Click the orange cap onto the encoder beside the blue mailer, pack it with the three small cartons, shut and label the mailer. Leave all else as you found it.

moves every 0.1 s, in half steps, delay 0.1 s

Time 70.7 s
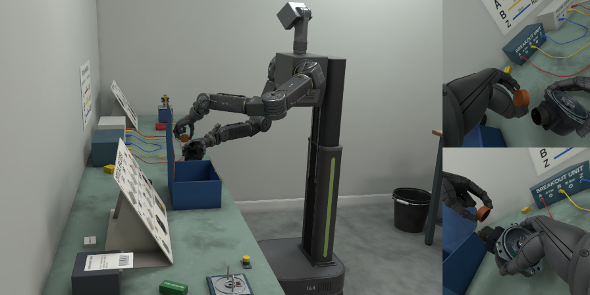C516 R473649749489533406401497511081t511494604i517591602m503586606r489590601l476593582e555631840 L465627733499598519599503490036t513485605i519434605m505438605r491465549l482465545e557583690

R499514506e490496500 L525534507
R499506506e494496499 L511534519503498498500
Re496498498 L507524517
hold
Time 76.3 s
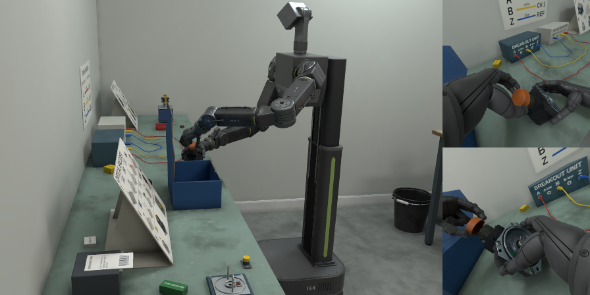C516 R473653750488533406401497511081t512494604i518591602m504586606r490589601l476593582e554631841 L471635734505585552600499492035t513484604i519434605m505438605r491465549l482465545e564590689

L502502503498500501500
L503504505494500502500
L502506506
L502506506494500502500
L502506506
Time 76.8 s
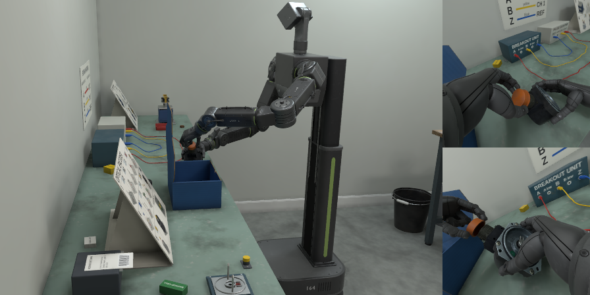C516 R473653750488533406401497511081t512494604i518591602m504586606r490589601l476593582e554631841 L471636734505586550600499492035t513484604i519434605m505438605r491465549l482465545e564590689

L502506506
L501508509
L502510510
L502510510
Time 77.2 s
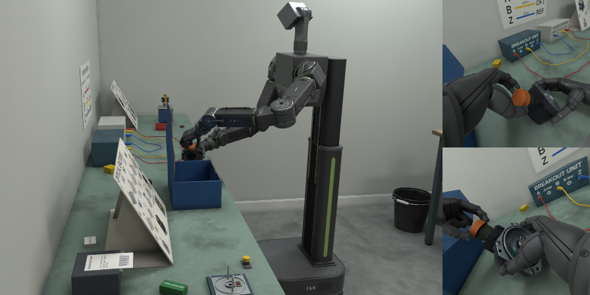C516 R473653750488533406401497511081t512494604i518591602m504586606r490589601l477593582e554631841 L471637735504587549600500492035t513484604i519434605m505438605r491465549l482465545e563590689

Rt495525501l503498501 L502510510e494498502
Le494496502
hold
hold
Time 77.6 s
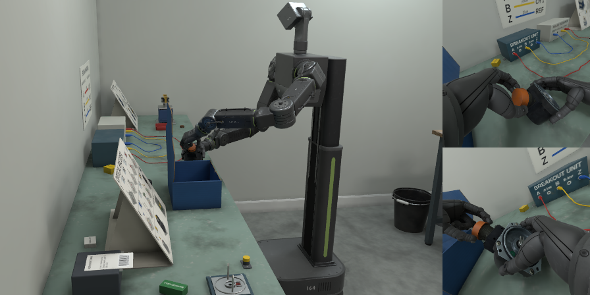C516 R473653750488533406401497511081t512494604i518591602m504586606r490589601l477593582e554631841 L471639736504587549600500492035t513484604i519434605m505438605r491465549l482465545e563590689

hold
L502494499
L500490497497500500500
L501484494
L501482494493500500500
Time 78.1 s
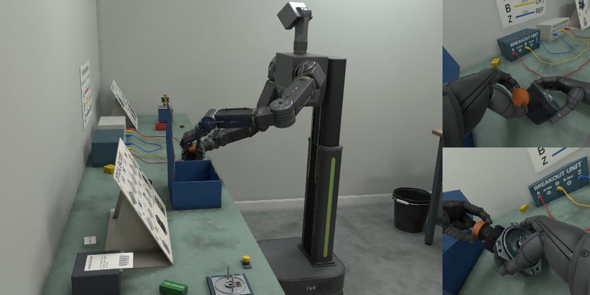C516 R473653750488533406401497511081t512494604i518591602m504586606r490589601l477593582e554631841 L471639736504587549600499492035t513484604i519434605m505438605r491465549l482465545e563590689

L502484496487500502500
L502486499480500502500
L502490503474500501500
L502492506471502501500
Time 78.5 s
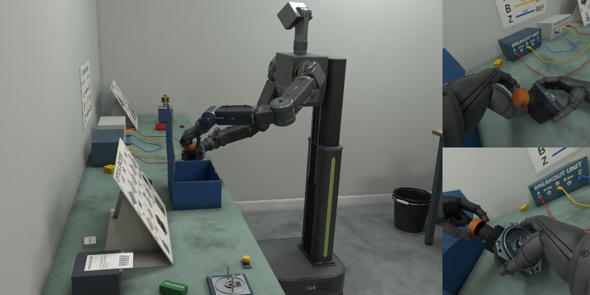C516 R473653750488533406401497511081t512494604i518591602m504586606r490589601l477593582e554631841 L471636734504590543600499492035t513484604i519434605m505438605r491465549l482465545e563588689

Rt496525501l501498501 L503494508471502501500
L503496508476502500500
hold
hold
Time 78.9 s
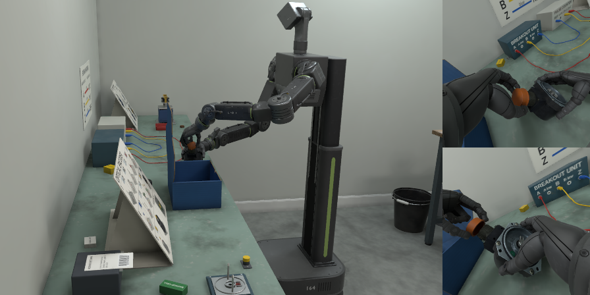C516 R472653750488533406401497511081t512494604i518591602m504586606r490589601l477593582e554631841 L471636735504596529600499491035t513484604i519434605m505438605r491465549l482465545e561586689

L502498503496500501500
hold
hold
hold
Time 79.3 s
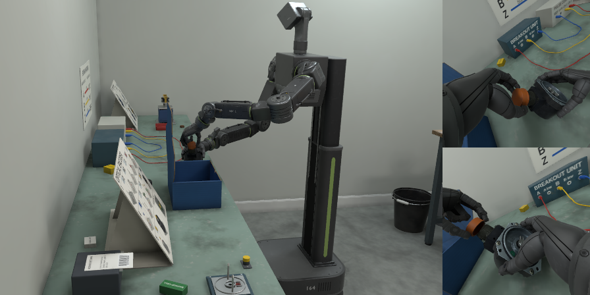C516 R473653750488533406401497511081t513494604i518591602m504586606r490589601l477593582e554631841 L471636735504597525600498491035t513484604i519434605m505438605r491465549l482465545e560585689

L501498502
hold
L500500503
L501502504503500500500
hold
L501504504
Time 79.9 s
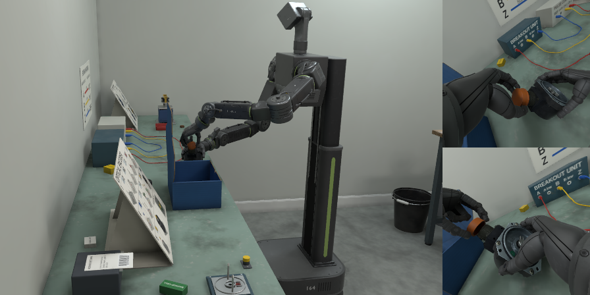C516 R472653750488533406401497511081t513494604i518591602m504586606r490589601l477593582e554631841 L471636735504597526600498491035t513484604i519434605m505438605r491465549l482465545e560586689

L501504504
L502506506
L503508508
L502510510
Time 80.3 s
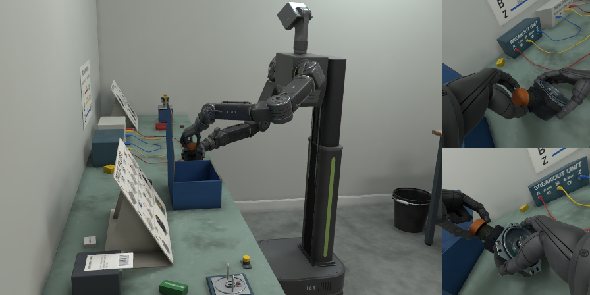C516 R472653750488533406401497511081t513494604i518591602m504586606r490589601l477593582e554631841 L471637735504596526600498491035t513484604i519434605m505438605r491465549l482465545e560586689

L502510510
L502508510
L503506508
hold
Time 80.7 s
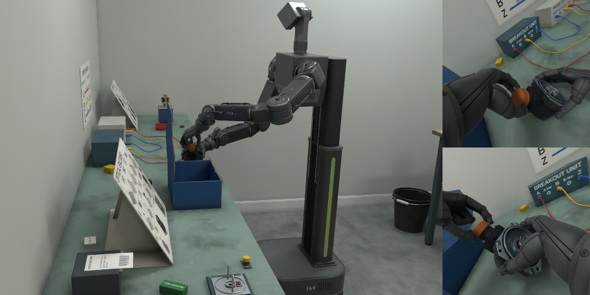C516 R473653750488533406401497511081t513494604i518591602m503586606r490589601l477593582e554631841 L471639736504596526600499491035t513484604i519434605m505438605r491465549l482465545e560587690

hold
hold
Lt500496500m500504499
Lt500499500m500501500
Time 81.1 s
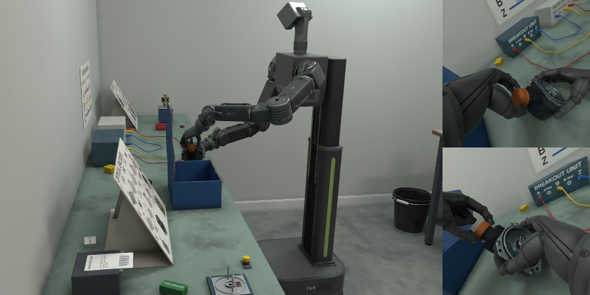C516 R473653750488533406401496511081t513494604i518591602m503586606r490589601l477593582e554631841 L471639737504596526600498491035t513484604i519434605m505438605r491465549l482465545e560587690

Lt500501500i500499500m500499500
Lt500501500i500498500m500499500
Lt500502500i500497500m500498500
Lt500503500i500497500m500498500
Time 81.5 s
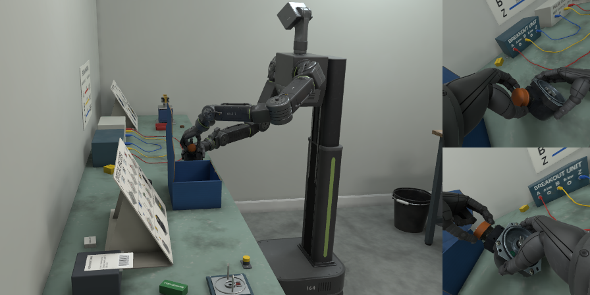C516 R473653750488533406401496511081t513494604i518591602m503586606r490589601l477593582e554631841 L471639737504596526600498491037t513485605i519433605m505436606r491465549l482465545e560587690

Lm500498500
Lt500503500i500501500m500497500r500500501l500500501
L501498502r500501503
L501496502r500502503
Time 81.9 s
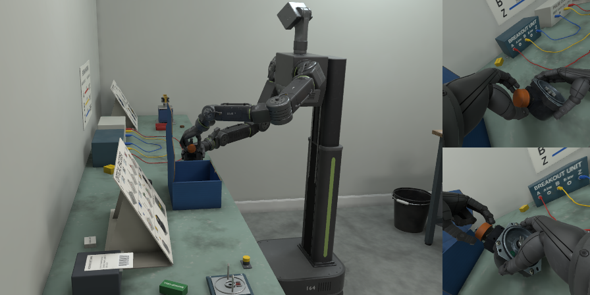C516 R472653750488533406401497511081t513494604i518591602m503586606r490589601l477593582e554631841 L471639737504596526600498491043t513488605i519432605m505433606r491465550l482465545e560587690

L502492499i501500500r500501503l501502503
L502486496r500501502
L501478492r500500502l500501503
L501474492
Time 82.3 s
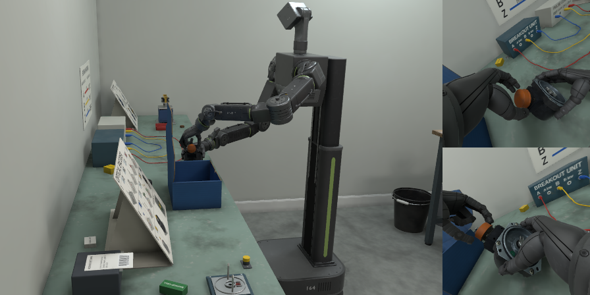C516 R472653750488533406401497511081t513494604i518591602m503586606r490589601l477593582e554631841 L471638736504596526600499491044t513489605i520432605m505432606r491467554l482467548e560587690

L501474492r500500501
L501480494r500500501l501500501
hold
hold
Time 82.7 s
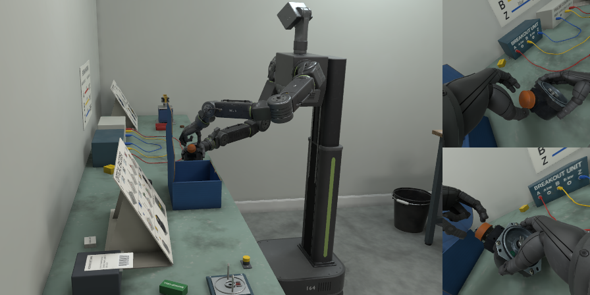C516 R473653750488533406401497511081t513494604i518591602m503586606r490589601l477593582e554631841 L471634734504596526600499491044t513489605i520432605m505432606r491467555l482467549e561585689

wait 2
Lt500497500i500503500m500503500
Lt500495500i500505500m500506500
hold
Lt500496500i500505500m500506500
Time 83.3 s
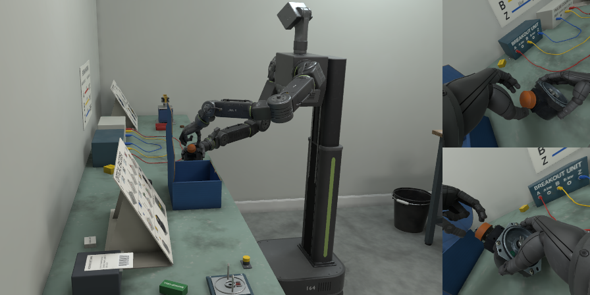C516 R472653750488533406401497511081t513494604i518591602m503586606r490589601l477593582e554631841 L471634734504596526600498491039t513487605i520435605m505435606r491467555l482467550e561585689

Lt500496500i500505500m500506500
Rt494525501r501491502l502499501 Lt500496500i500505500m500506500
Lt500496500i500505500m500506500
Lt500495500i500505500m500506500
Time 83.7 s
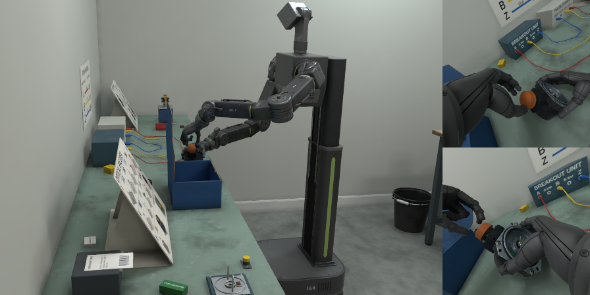C516 R473653750488533406401497511081t513494604i518591602m503586606r490589601l477593582e554631841 L471634734504596526600498491028t513482605i520441605m505443606r491467555l482467550e561585689

Lt500495500i500505500m500506500
Lt500495500i500505500m500506500
Lt500495500i500505500m500506500
Lt500495500i500505500m500506499
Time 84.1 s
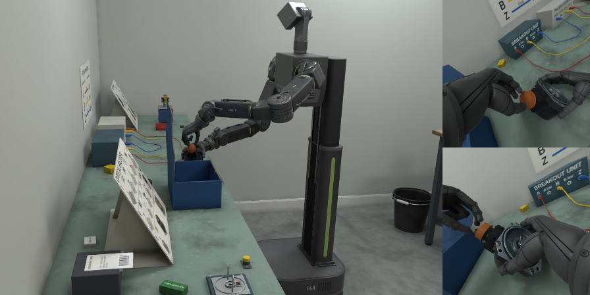C516 R473653750488533406401497511081t512494604i518591602m503586606r490589601l477593582e554631841 L471634734504596526600498491016t513476605i520447605m505450606r491467555l482467550e561585689

Lt500495500i500505500m500506499
Lt500495500i500505500m500505500
Lt500495500i500505500
Lt500495500i500506500
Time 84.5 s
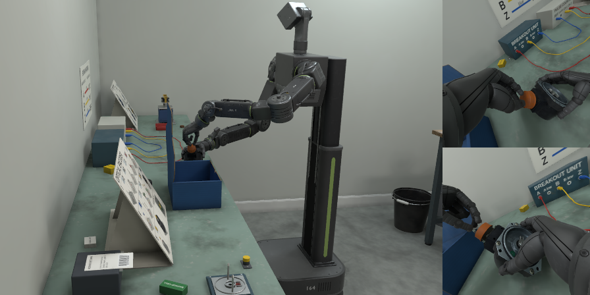C516 R473653750488533406401497511081t512494604i518591602m503586606r490589601l477593582e554631841 L471634734504596526600498491003t513471605i520453605m505457605r491467555l482467550e561585689

Lt500494500
Rl501499500 L501504504t500495498i499503498m500502498
L502510506t502481492i497510496m499509495r500499498l500500499
Rt495525501l500503497 L503516508t502479490i497510495m499510494r500500497l500500498
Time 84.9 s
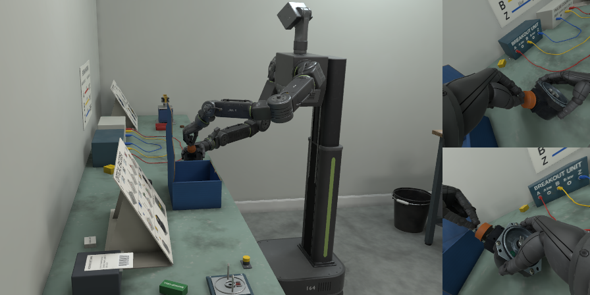C516 R473653750488533406401497511081t512494604i518591602m503586606r490589601l477593582e554631841 L471634734504596526600499491000t513466605i520458606m505458606r491467555l482467550e561585689

L502520510t501485494i498508497m500507496l501500498
Rl499498502 L502520510t500497499i498503499m501500500r500500498l501500498
Rl499498502 L504524512t499500500i498501500m500499501r500500498l501500498
L504530512i499499500m500498501r500500498l500500498
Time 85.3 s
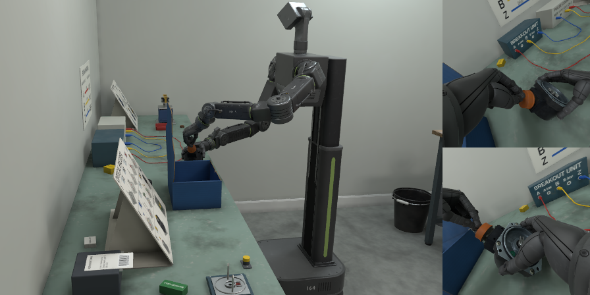C516 R473653750488533406401496511081t512494604i518591602m503586606r490589601l477595580e554631841 L471636735503596526600499492000t513461603i521460604m505462603r492467553l483467548e560586689

Rr501490503l500499501 L502534510t499499499i500499500r500499498
L504538512i501497501l500499499
L504538512t500498499i502496502m500498501l500499500
L505538511t500498499
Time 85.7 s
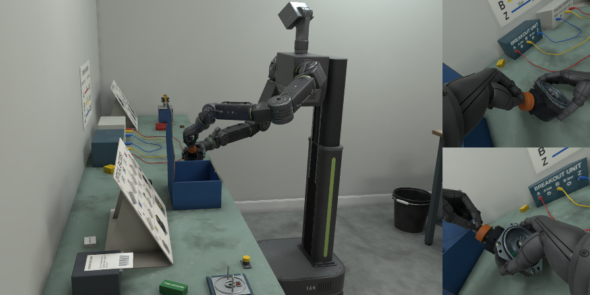C516 R473652750488533406401496511081t511495604i518591602m503586606r490590601l476594582e554631841 L471637736502596527600500492000t511465604i519464603m504461604r492466550l482467546e560587690

L505536511i503493503
Rt498524501r500490503 Lt502481491i501500500m499506496r500500501
Lt506466479i498508495m498514490r500499500
Rt499524501i499489503 Lt508461470i496511492m499517486r500499499l500500499
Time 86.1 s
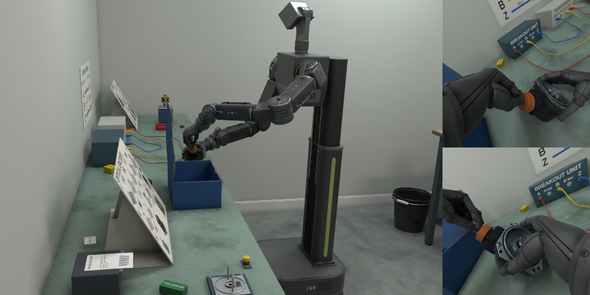C516 R473652750488533406401495511081t510495604i518590602m504586606r490590601l476594582e554631841 L471637736502596527600500492000t511464603i518466602m503461604r492466550l482466546e560587690

Lt508465473m500516487r500500498l500500498
Rt500524502 Li497511493m498518487r500500498
Rr500490503l501494504 L505530511t507468476r500499498l500499498
L505532514
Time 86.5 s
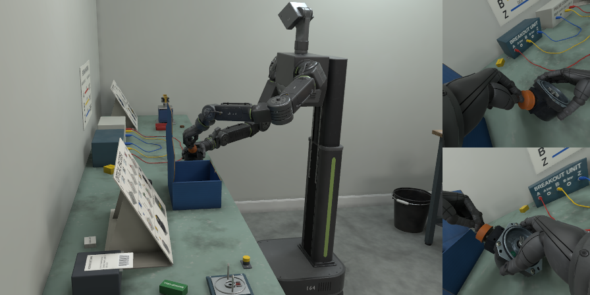C516 R473652751488533406401496511081t511494604i518591602m504586606r490590601l476593582e553631841 L471638736503596527600499492000t512457600i517468600m505461603r492465549l482466544e560587690

L505534514m498518488
L505536514r499499499
Rt500525502m500483500l502496502 L506538513
L508540514t507468475m498518487
hold
Rl502498501
hold
